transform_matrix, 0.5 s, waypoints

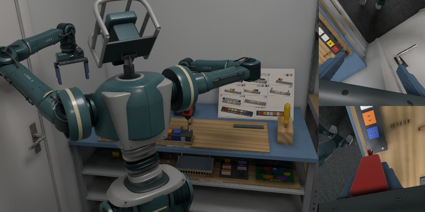R 262 -389 209, 0 0 -100, 70 -71 0, 42. L 403 105 418, 0 0 -100, 0 100 0, 110. Base. Camera -1010 446 836, 82 -44 -38, -49 -87 -6
right matrix: 0.712 0.702 0.001 0.262 0.702 -0.712 0.000 -0.389 0.001 0.000 -1.000 0.209; gripper: 0.042
left matrix: -1.000 0.000 0.001 0.403 0.000 1.000 -0.002 0.105 -0.001 -0.002 -1.000 0.418; gripper: 0.110
base: 0.000 0.000 0.000

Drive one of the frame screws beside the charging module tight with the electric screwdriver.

right matrix: 0.715 0.700 0.000 0.263 0.700 -0.715 0.001 -0.389 0.001 -0.001 -1.000 0.201; gripper: 0.032
left matrix: -1.000 0.000 0.000 0.404 0.000 1.000 0.000 0.104 0.000 0.000 -1.000 0.417
